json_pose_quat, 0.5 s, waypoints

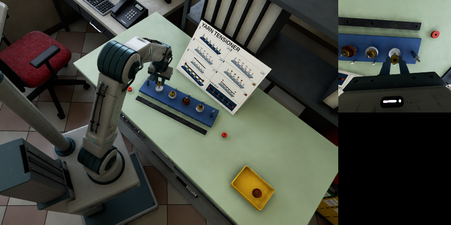R 440 284 94, 0 0 -100, -71 70 0, 22. Base. Camera 145 -299 1040, 25 38 -89, 90 -42 7
{"arm": {"position": [0.440, 0.284, 0.094], "rotation": [0.001, 0.385, -0.923, 0.001], "gripper": 0.022}, "base": [0.000, 0.000, 0.000]}

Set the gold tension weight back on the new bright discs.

{"arm": {"position": [0.441, 0.284, 0.082], "gripper": 0.016}}
